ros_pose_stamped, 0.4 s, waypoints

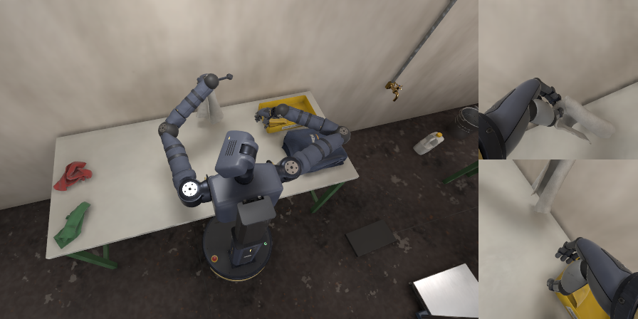R 468 -251 1004, 0 0 -100, 90 43 0, 49, tips 15 15 124, 21 79 125, 4 79 125, -13 79 121, -28 82 109. L 659 16 1159, 16 -2 -99, -98 -10 -15, 3, tips 13 -42 122, 21 -59 125, 4 -60 125, -13 -54 122, -27 -56 109. Base. Camera -368 184 2170, 47 -18 -87, -28 -96 5
right_pose: {position: {x: 0.4682, y: -0.2513, z: 1.0036}, orientation: {x: -0.535, y: -0.845, z: 0.001, w: 0.001}}
right_gripper: {position: 0.0493}
right_thumb: {thumb_x: 0.0153, thumb_y: 0.0149, thumb_z: 0.1241}
right_index: {index_x: 0.0210, index_y: 0.0790, index_z: 0.1252}
right_middle: {middle_x: 0.0036, middle_y: 0.0794, middle_z: 0.1250}
right_ring: {ring_x: -0.0126, ring_y: 0.0795, ring_z: 0.1213}
right_little: {little_x: -0.0276, little_y: 0.0816, little_z: 0.1093}
left_pose: {position: {x: 0.6594, y: 0.0164, z: 1.1588}, orientation: {x: -0.740, y: 0.668, z: -0.065, w: 0.045}}
left_gripper: {position: 0.0025}
left_thumb: {thumb_x: 0.0133, thumb_y: -0.0416, thumb_z: 0.1224}
left_index: {index_x: 0.0208, index_y: -0.0587, index_z: 0.1249}
left_middle: {middle_x: 0.0043, middle_y: -0.0596, middle_z: 0.1254}
left_ring: {ring_x: -0.0128, ring_y: -0.0545, ring_z: 0.1217}
left_little: {little_x: -0.0275, little_y: -0.0559, little_z: 0.1092}
base: {forward: 0.0000, left: 0.0000, turn_left: 0.000}

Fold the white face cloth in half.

right_pose: {position: {x: 0.4680, y: -0.2512, z: 1.0037}, orientation: {x: -0.535, y: -0.845, z: 0.001, w: 0.001}}
right_thumb: {thumb_x: 0.0153, thumb_y: 0.0147, thumb_z: 0.1240}
right_index: {index_x: 0.0210, index_y: 0.0791, index_z: 0.1252}
right_middle: {middle_x: 0.0037, middle_y: 0.0787, middle_z: 0.1250}
right_ring: {ring_x: -0.0125, ring_y: 0.0797, ring_z: 0.1213}
right_little: {little_x: -0.0275, little_y: 0.0811, little_z: 0.1093}
left_pose: {position: {x: 0.6520, y: 0.0044, z: 1.1580}, orientation: {x: -0.808, y: 0.586, z: -0.054, w: 0.040}}
left_gripper: {position: 0.0006}
left_thumb: {thumb_x: 0.0170, thumb_y: -0.0523, thumb_z: 0.1182}
left_index: {index_x: 0.0203, index_y: -0.0505, index_z: 0.1221}
left_middle: {middle_x: 0.0037, middle_y: -0.0554, middle_z: 0.1228}
left_ring: {ring_x: -0.0128, ring_y: -0.0542, ring_z: 0.1217}
base: {forward: 0.0001, left: 0.0000, turn_left: 0.000}
